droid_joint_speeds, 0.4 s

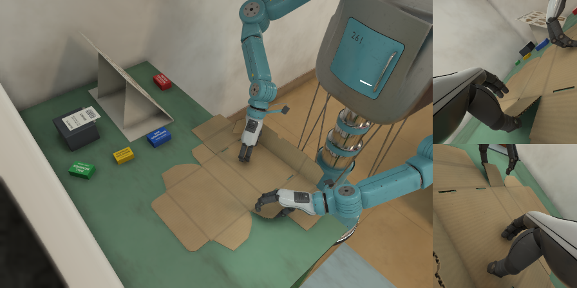R joints 65 25 -101 85 38 -45 54, 466 -66 21, -10 -5 -99, 86 49 -12, 60, tips 15 8 125, 20 81 125, 4 85 125. L joints 24 23 -29 66 97 -23 -74, 566 158 38, 42 -32 -85, -67 52 -53, 56, tips 14 -10 125, 21 -80 125, 4 -80 125. Torso joints 410. Base. Camera 961 472 849, -37 -56 -74, -85 53 2

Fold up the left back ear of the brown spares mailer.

[0.00, 0.00, 0.00, 0.00, 0.00, 0.00, 0.00, 0.26, 0.000, 0.000, 0.000, 0.002, 0.009, -0.002, 0.000, 0.000, 0.000, 0.56, 0.09, -0.50, -0.11, -0.41, -0.61, 0.59, 0.48, -0.002, 0.002, -0.001, 0.000, 0.014, 0.000, 0.000, 0.014, 0.000, 0.000, 0.000, 0.000, 0.000]
